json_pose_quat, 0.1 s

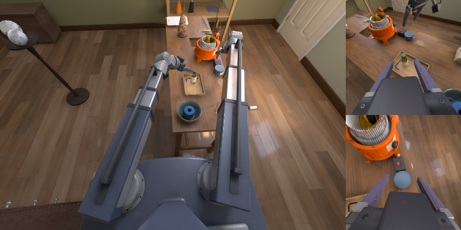R 840 -420 899, 44 -14 -89, -30 -95 0, 80. L 694 -138 957, 47 -60 -65, -80 -60 -1, 60. Camera 27 -5 1555, 49 -3 -87, -6 -100 0
{"right": {"position": [0.840, -0.420, 0.899], "rotation": [0.034, 0.960, -0.150, 0.234], "gripper": 0.080}, "left": {"position": [0.694, -0.138, 0.957], "rotation": [0.183, 0.811, -0.406, 0.379], "gripper": 0.060}}

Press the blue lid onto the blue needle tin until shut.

{"done": true}
